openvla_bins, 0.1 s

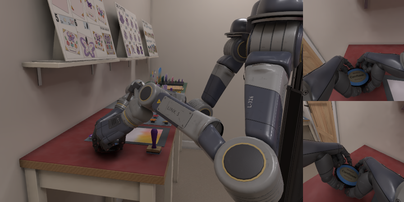R -143 152 724, 11 94 -31, -97 3 -25, 41, tips 16 8 124, 15 83 125, 6 44 69, -10 40 61, -21 40 55. L -137 139 699, -16 74 65, 97 -3 26, 41, tips 13 -8 124, 14 -83 125, 6 -45 62, -10 -43 56, -22 -41 51. Base. Camera 1144, 1 -98 -22

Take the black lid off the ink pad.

128 128 128 128 127 128 70 128 128 128 128 128 128 128 128 128 128 128 128 128 128 128 128 127 128 128 128 128 69 128 128 128 128 128 128 128 128 128 128 128 128 128 128 128 128 128 128
